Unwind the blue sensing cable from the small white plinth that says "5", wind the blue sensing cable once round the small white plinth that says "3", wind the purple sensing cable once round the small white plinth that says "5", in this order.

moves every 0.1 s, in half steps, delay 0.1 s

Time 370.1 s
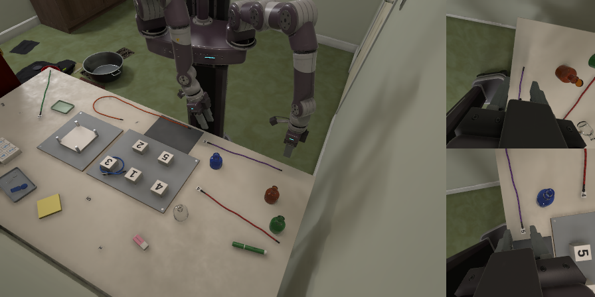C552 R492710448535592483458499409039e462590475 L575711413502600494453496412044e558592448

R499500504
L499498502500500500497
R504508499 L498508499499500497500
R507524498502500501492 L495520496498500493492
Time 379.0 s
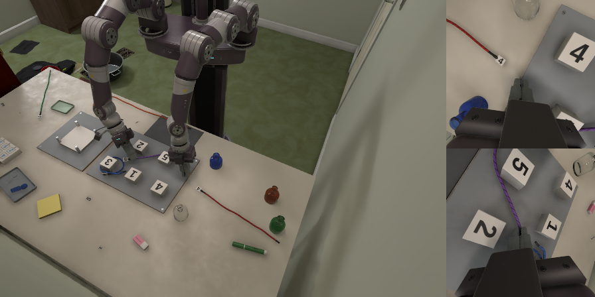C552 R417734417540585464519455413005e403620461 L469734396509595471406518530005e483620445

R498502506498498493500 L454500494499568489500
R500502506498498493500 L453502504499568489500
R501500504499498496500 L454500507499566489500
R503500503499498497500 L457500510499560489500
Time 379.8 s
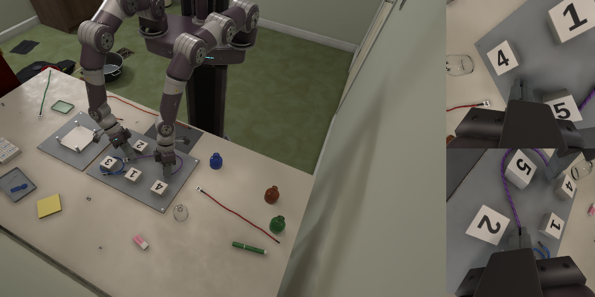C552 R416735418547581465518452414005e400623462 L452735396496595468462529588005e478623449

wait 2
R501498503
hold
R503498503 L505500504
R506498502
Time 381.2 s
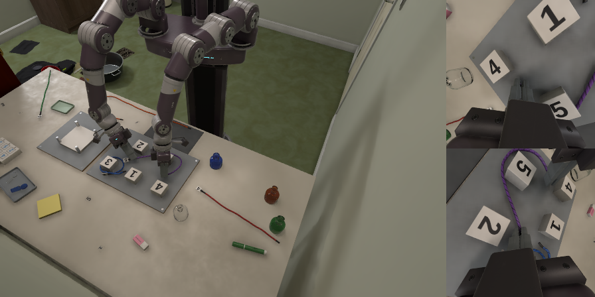C552 R417735418549580465518452414005e399624462 L447736398495595469486530594005e475625451

R502498501497498497500 L451500529501568484500
R504500501497498497500 L457500537503570484500
R506500500497498497500 L464500541506568487500
R506498500 L474498542509568486500
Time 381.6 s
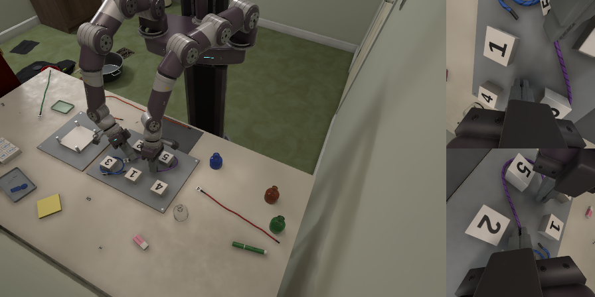C552 R417735418552578464517449416005e398626462 L436736405492596473539528588005e471627455

R508498500498498499500 L484496543510570486500
R508498500 L495494542512570487500
R508498500497498501500 L506494542514570488500
R510498501497496501500 L515492540512570487500
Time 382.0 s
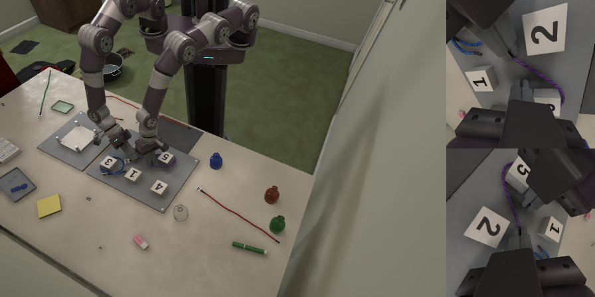C552 R418735418553577464518448416005e399626462 L433735414491599486581516556005e470625456

R513498500497496501500 L519492539508570488500
R515498498497496501500 L522492538505568491500
R518498497497496503500 L524492537502564492500
R522498496495494503500 L525494535502558494500
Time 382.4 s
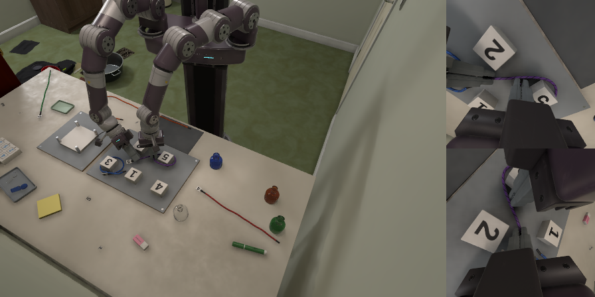C552 R421735417553577464522447418005e401626461 L437734422494600495599506508005e469620456

R526498496495494503500 L523496534499554496500
R526498498494492505500 L522502532499546497500
R526496498494492505500 L520504529499540497500
R523498499496494505500 L520506525501532498500
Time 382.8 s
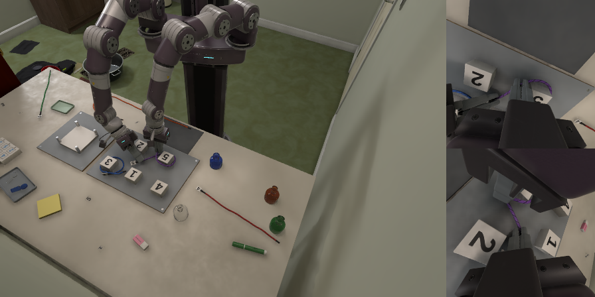C552 R426736416553577464528444422005e405626460 L441734429495600496595503470005e469616457

R519498500497494503500 L516506517501524498500
R512498502 L511504512501512498500
hold
hold
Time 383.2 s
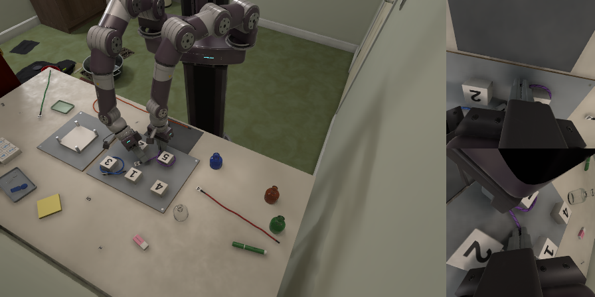C552 R429736416552577464531444423005e406626460 L443735431496600496590502456005e469615458

R501496503499500502500
hold
hold
hold
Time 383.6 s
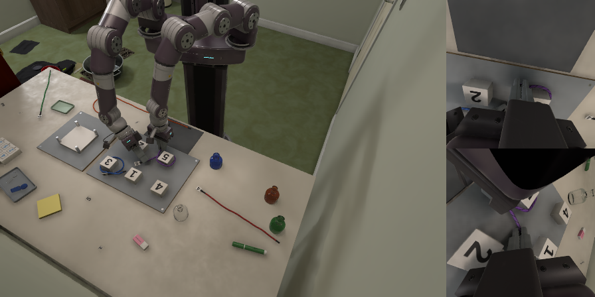C552 R429736416552578464532444424005e407625460 L443735432496600496590502456005e469615458

hold
R500498500
R498498499
R496498499
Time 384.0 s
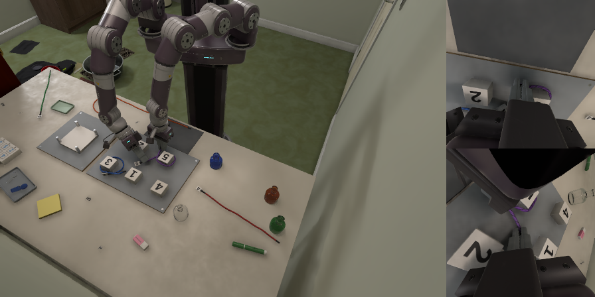C552 R429736416552578464532444424005e406626460 L443735432496600496590502456005e469615458

R497498497
R495498496
R495496496
R493496496
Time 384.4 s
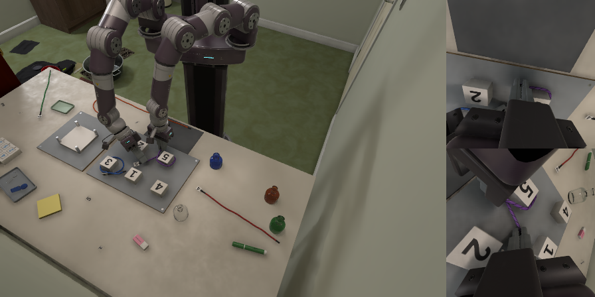C552 R428736415552578465532444424005e406626460 L443735432496600496590502456005e469615458

R494498494
R492496493
R501498503500500500500 L501498503500500500500
R501498503
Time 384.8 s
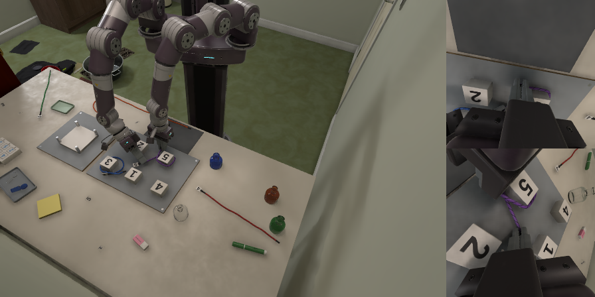C552 R427736415553577465532444423005e405627460 L443735432496600496590502456005e469615458

hold
hold
hold
hold
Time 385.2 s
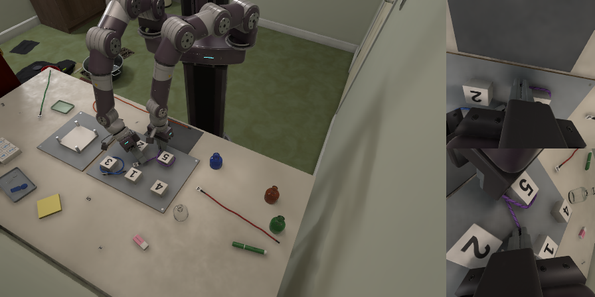C552 R427736415553577465532444423005e405627460 L443735432496600496589502455005e469615458

R500496500499502502510 L502498501500500500510
hold
L502498501
R503488503 L501488503
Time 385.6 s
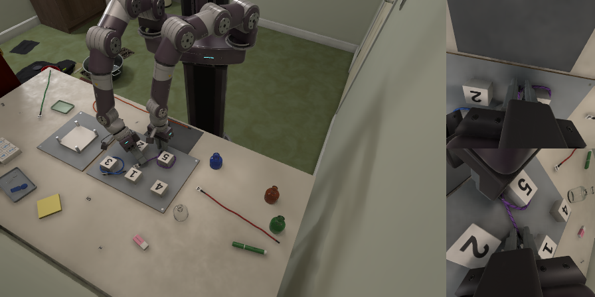C552 R427736415552578465531444423015e406626460 L443735432496600496589502455015e469615458

R503472503500500500505 L501472503500500500504
R501450503 L504452501
R501430503500500500514 L504432501500498500514
R494410505505508506500 L509410497497490503500
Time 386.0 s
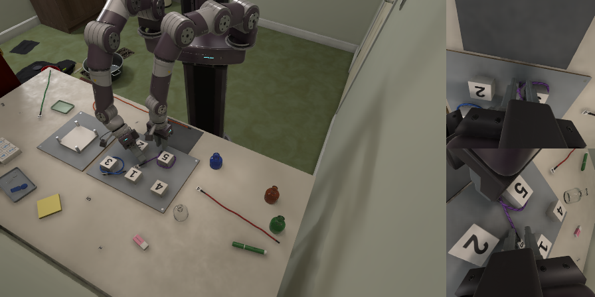C552 R427728415552578464531444423032e406616461 L443728432496600496590502455032e470606459

R482396509512520514506 L517394493496478507507
R463402518521528521500 L534398483493468510500
R443422528524534524500 L552416474490462514500
R441450528521532521500 L554446473492464512500
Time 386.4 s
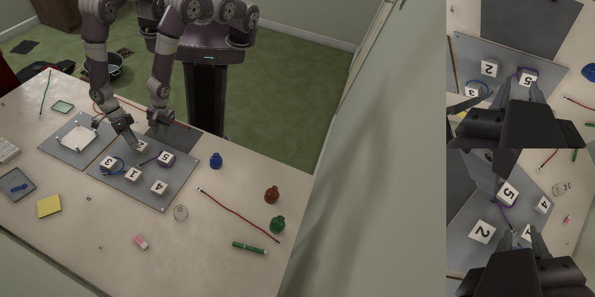C552 R420707418536587465523456413040e409592466 L449706429491599489596506473040e479586461

R454478519516522515500 L543476478496474507500
R473496513510510509500 L526494485497486503500
R489500507505504504500 L510498495
R499498504
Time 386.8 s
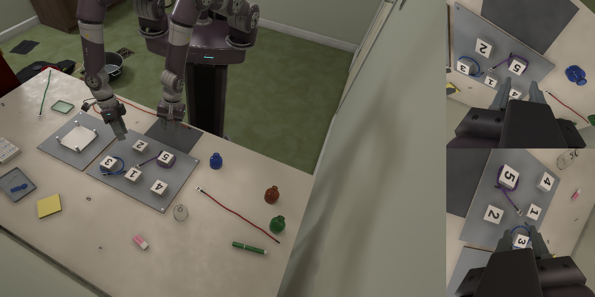C552 R411703421522593470515466407040e409586467 L456701424487598484599511488040e484583460

R503498503500500500500
hold
hold
hold
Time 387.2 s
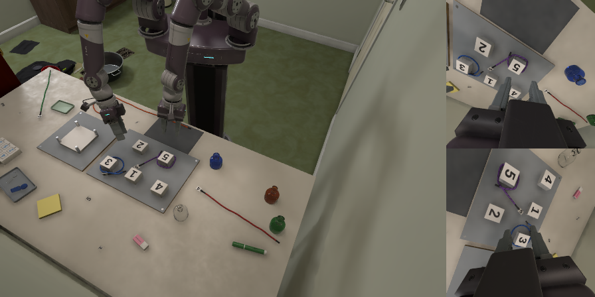C552 R411703421522593470514467407040e409586467 L456701425488598484599511488040e484583460

hold
hold
hold
hold
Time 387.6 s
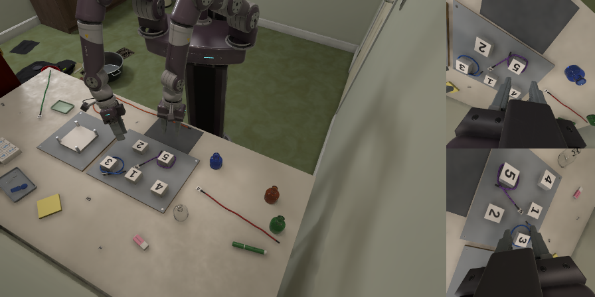C552 R411703421522593470514467407040e409587467 L456701424488598484599511488040e483583460

hold
hold
hold
hold
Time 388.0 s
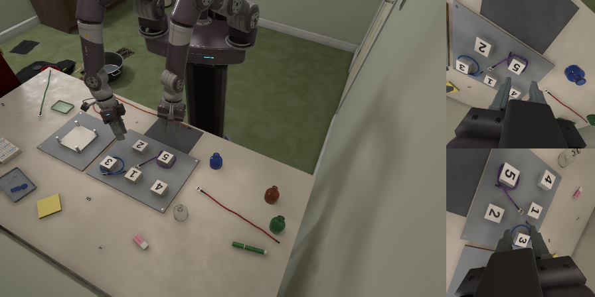C552 R411703421522593470514467407040e409587467 L456701425488598484599511488040e483583460

done
